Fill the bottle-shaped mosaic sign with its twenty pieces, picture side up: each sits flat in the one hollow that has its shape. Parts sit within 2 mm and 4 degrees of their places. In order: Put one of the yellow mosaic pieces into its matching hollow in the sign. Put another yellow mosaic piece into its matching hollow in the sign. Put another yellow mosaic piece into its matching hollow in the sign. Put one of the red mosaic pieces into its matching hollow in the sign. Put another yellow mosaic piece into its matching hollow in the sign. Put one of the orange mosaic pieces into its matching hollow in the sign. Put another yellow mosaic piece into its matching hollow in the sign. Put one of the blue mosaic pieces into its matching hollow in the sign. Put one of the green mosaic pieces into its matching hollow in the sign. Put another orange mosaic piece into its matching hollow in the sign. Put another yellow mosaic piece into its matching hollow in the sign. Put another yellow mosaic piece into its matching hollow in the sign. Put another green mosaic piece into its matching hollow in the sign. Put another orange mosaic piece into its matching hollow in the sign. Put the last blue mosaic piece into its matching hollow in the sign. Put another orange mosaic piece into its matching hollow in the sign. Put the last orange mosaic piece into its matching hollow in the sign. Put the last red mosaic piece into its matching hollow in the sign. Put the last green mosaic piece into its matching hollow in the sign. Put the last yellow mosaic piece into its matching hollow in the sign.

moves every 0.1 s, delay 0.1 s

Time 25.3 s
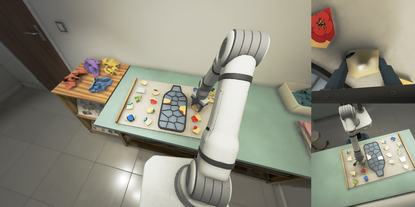C552 R572681384500600500557500418057e559543335

hold
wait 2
R500492499
R499484499
R497479500500497500500
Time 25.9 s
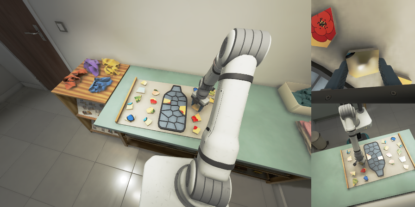C552 R572677384500600500557500418056e559541333

R494479502500494500500
R489483505500489500500
R483487507500483500500
R476491509500477500500
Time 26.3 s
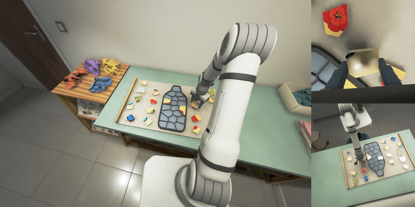C552 R567670386500600500570500429056e555537330

R471494510500473500500
R469499511500471500500
R470503511500471500500
R475506510500476501500
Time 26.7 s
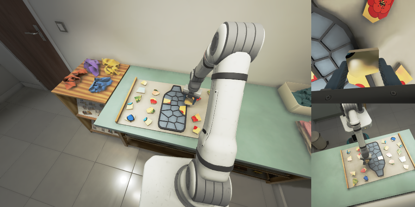C552 R554669390500600500593500464056e548538332

R480507507500481501500
R487507505500487500500
R492506503500492500500
R497504501
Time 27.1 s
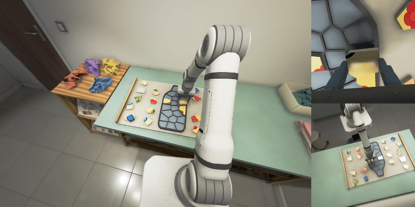C552 R548672393500600500599500485056e545541335

hold
R500500500501500500500
hold
R500499499
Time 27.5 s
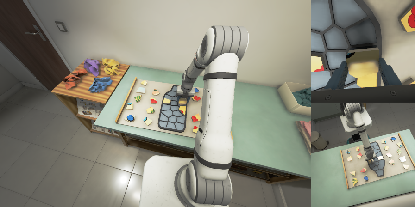C552 R547673393499600501599501485056e545541335

R500500499
R500504499
R500508499
R500509500
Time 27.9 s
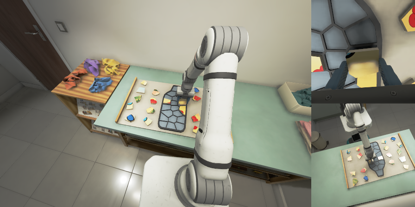C552 R547675393499600501599501485056e545542336

R500508500
R500506500
R500505500
R500503500
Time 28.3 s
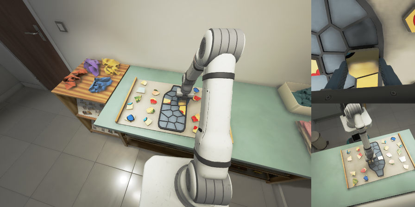C552 R547678393499600501599501485056e545544337

R500501500500500500514
R500500499500500500506
hold
hold
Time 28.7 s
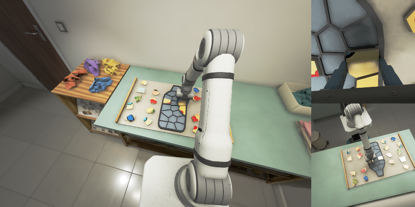C552 R547678393499600501599501485067e545544338

hold
hold
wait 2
R500493500
R501486500500501500500
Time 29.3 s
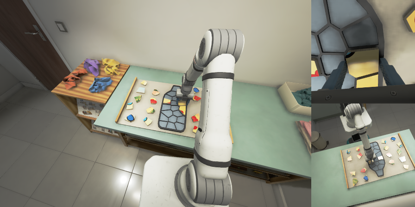C552 R547677393499600501599501485062e545543337

R504483502500503500500
R510484504500507500495
R519486509499515500500
R529489513499523500500
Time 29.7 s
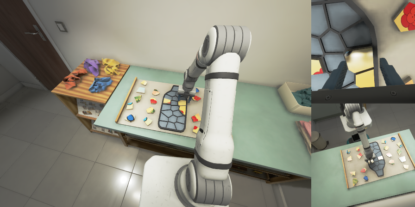C552 R552670395499600500596501473057e547540334

R540495519500530500500
R546500521500535500500
R542504519500533500500
R533507515500526500500
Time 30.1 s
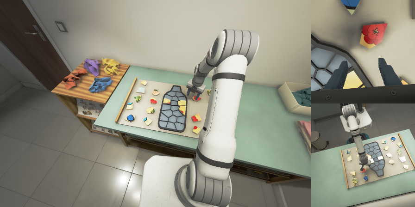C552 R569670403499600500573501432057e556546338

R522508510500517500500
R514507506500510499500
R506504503500505499500
hold
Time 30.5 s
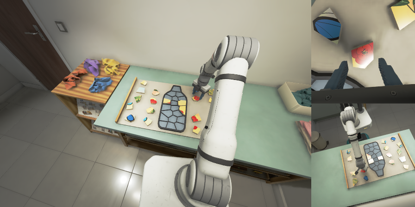C552 R576673406500600500559500420057e560550341

hold
R500506500
R500512501
R500514501
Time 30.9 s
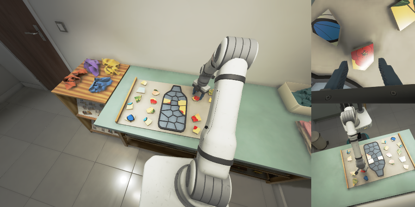C552 R576676407500600500559500419057e561552342

R500512500
R500510499
R500507500
R500504500
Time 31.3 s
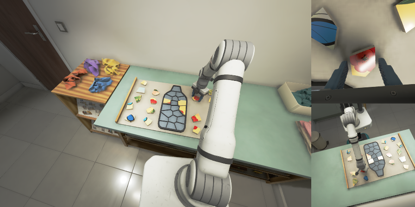C552 R576680407500600500559500419057e561554344

R500502500
hold
R500500500501500500472
hold
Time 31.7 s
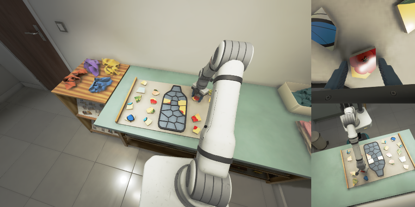C552 R576681407500600500559500419057e561554344

R500500499500500500500
R500500500
hold
hold
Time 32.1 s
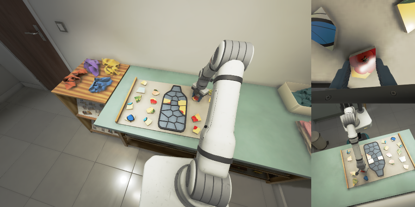C552 R576681407500600500559500419046e561554344

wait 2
R500492500
R500484499
R497479496500501500500
R492479493500502500500
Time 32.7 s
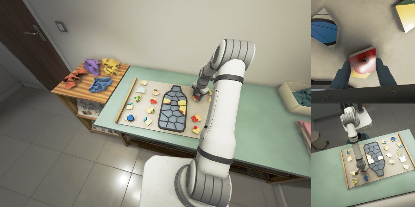C552 R576676406500600500559500419046e560551341

R484482487500504500500
R477487480500506500500
R469491473500508500500
R463495468499510500500
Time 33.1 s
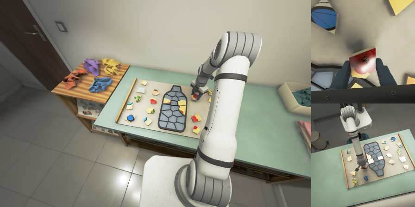C552 R569670400500600501553501415046e555542335

R460498465499511501500
R459499465500511501500
R460501465500511501500
R461503466500510500500
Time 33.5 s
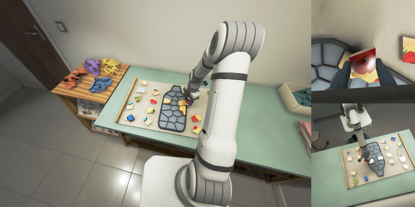C552 R551669385500600501538501408046e545535328

R467506471499509500500
R474507478499507501500
R482507485500505501500
R489506491
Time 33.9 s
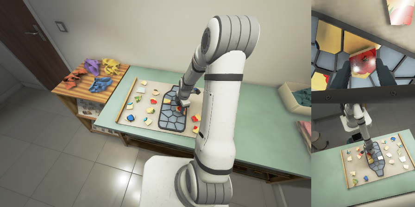C552 R538671373500600500527500404046e539532325

R495504496500501500500
hold
hold
hold
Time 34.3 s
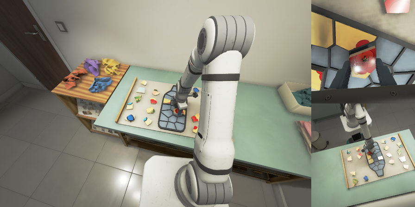C552 R536673371500600500525500403046e538533325

R500504500
R500508500
R500509500
R500508500
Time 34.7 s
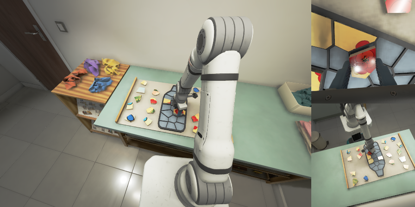C552 R536675371500600500525500403046e538534327

R500507500
R500505500
hold
R500501499500500500514
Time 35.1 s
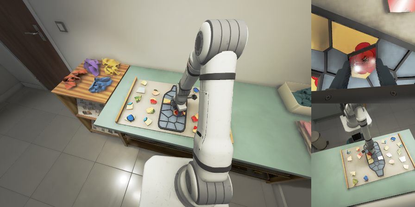C552 R536678371500600500525500403046e538536329

R500500499500500500506
R500500500
hold
hold
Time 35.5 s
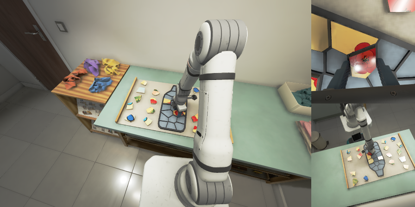C552 R536678371500600500525500403052e538536329

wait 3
R500493500
R500486499
R496483498500498500500
R490484497500496500515
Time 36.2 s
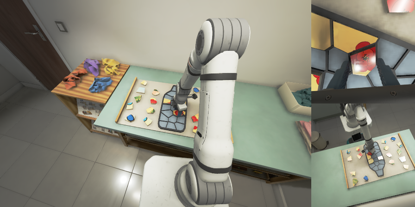C552 R536674371500600500525500403052e538533326

R481486495500493500500
R472489491500490500500
R461493488500487500500
R453496486500484500500
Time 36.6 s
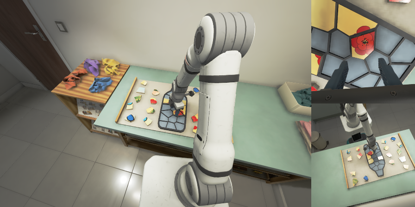C552 R526669368500600501537501407066e532530320

R449498486500483500500
R449499485499483500500
R450501485499482501500
R451504486500483501500
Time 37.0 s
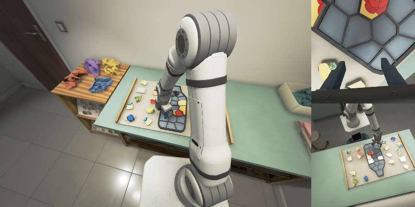C552 R505668362500600500559500420067e520529317

R458507488500486501500
R467508490500488500500
R478508494500492500500
R486507496500496501500
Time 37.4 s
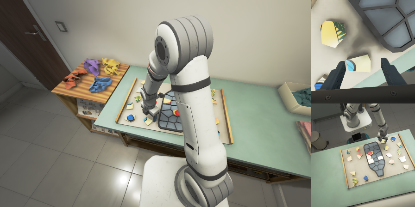C552 R488671357501600500575500433067e511532316

R494504498500498501500
hold
R500500500
hold
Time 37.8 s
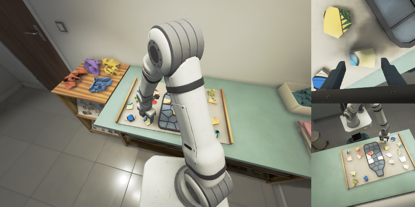C552 R486673356500600500576500435067e510532317

R500501500
R500506500
R500512500
R500514500
R500513500
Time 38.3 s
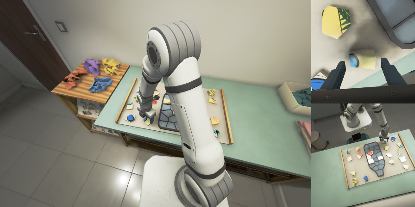C552 R486676356500600500576500435067e508535320

R500510500
R500506500
R500504500
hold
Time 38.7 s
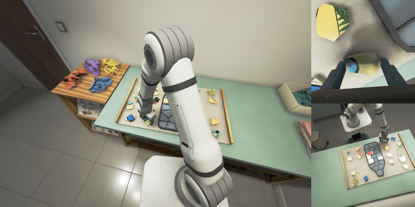C552 R486680356500600500576500435067e507537322

R500501500
R500500500500500500471
hold
hold
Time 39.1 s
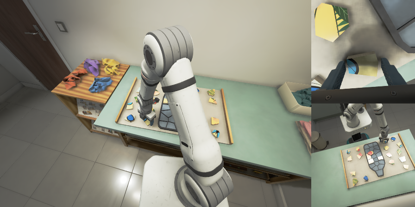C552 R486680356500600500576500435062e507537322

hold
hold
hold
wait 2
R500492500
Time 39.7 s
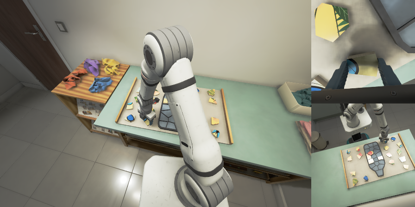C552 R486680356500600500576500435055e507537322

R501484500
R505480502500499500500
R509479506500497500500
R517483513500494500500
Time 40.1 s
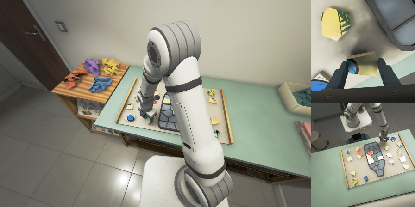C552 R488673358500600500578501437055e511533318

R525487519500491500500
R535491527500488500500
R542494532500485499500
R544498534500484499500
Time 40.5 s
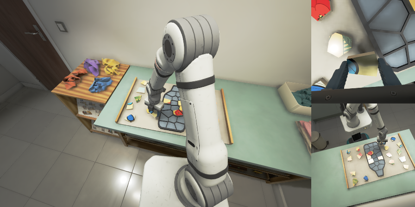C552 R502668368499600500588501452055e520532321

R544499535500484500500
R545500534500484500500
R546500534501484499500
R545500534501484499500
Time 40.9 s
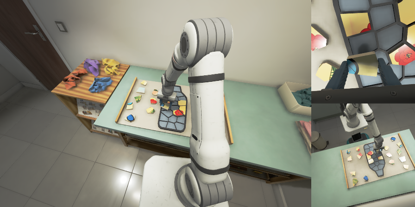C552 R521668384499600500597501474055e531535328

R544500534500484499500
R545501534500484499500
R544503533501484500500
R537506528501487500500
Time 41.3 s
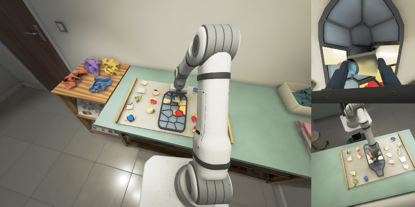C552 R540669398499600500600501498055e541541335

R529508522500490499500
R519508515500493499500
R511507509501496500500
R505503504501498500500
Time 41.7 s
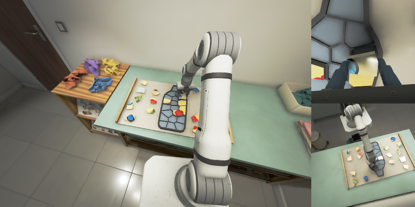C552 R549673406499600500600501510055e546547340

hold
hold
hold
R499505500
R499509500
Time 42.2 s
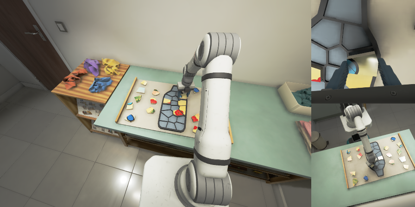C552 R550673406499600500599501510055e546548341

R500510500
R500508499
R500506499
R500505500
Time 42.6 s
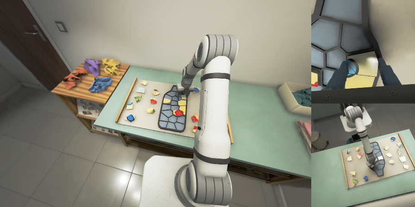C552 R550677406499600500599501510055e546550343

R500503500
R500501500500500500515
R500500500500500500506
R500500500
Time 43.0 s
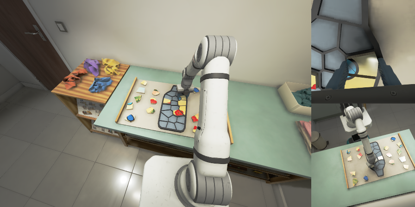C552 R550678406499600500599501510060e546550343

hold
hold
hold
R500493500
R501486500
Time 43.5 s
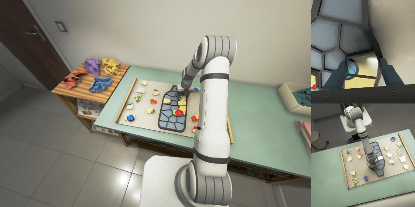C552 R550677406499600500599501510061e546550343

R505483500500503500500
R512483502499507500508
R523486506500514500500
R534489509500521500500
